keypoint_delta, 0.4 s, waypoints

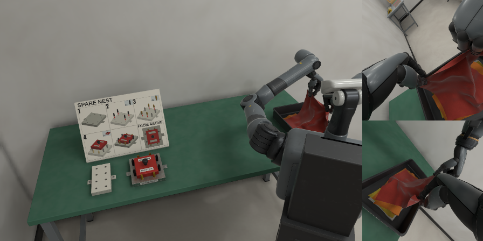R 676 793 1154, 12 99 5, -37 0 93, 0, tips 12 41 123, 24 49 124, 6 45 64, -14 43 57. L 646 785 1301, -14 99 -5, -96 -14 -23, 0, tips 15 -41 124, 24 -52 125, 6 -45 63, -14 -43 56. Base. Camera 1778, -3 58 82, 100 6 0

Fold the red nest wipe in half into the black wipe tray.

R494492501497500493497500493t506515495i498487494m500500500r500500500 L491491498501501502501501503t504484495i499516494m500500500r500500500 B500500500
